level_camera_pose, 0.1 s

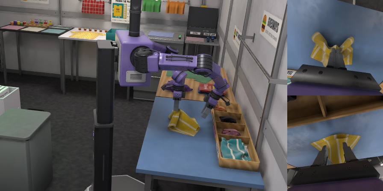R 414 814 1789, -37 93 5, -13 0 -99, 48. L 246 797 1809, 0 100 0, 12 0 99, 2. Base. Camera 1709, 2 37 93, 100 -6 0
R604704697463593505487500401048 L562699702500600500512500599002 B500500500

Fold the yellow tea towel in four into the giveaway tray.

R602707698463593504488500401048 L562699702500600500512500599003
